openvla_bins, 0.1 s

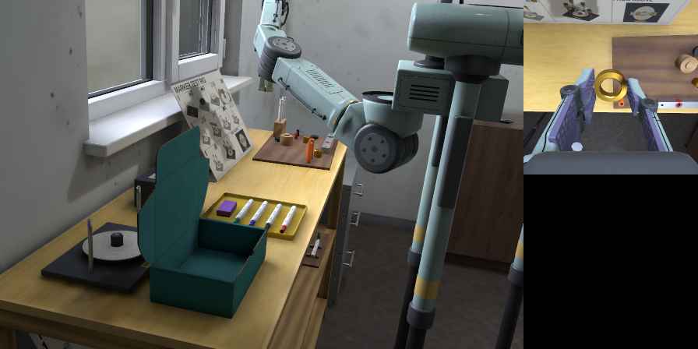R 18 -286 1682, -7 95 32, 24 -29 93, 39. Base. Camera 521, 7 -95 -32

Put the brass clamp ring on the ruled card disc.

128 128 128 128 128 128 57 128 141 128
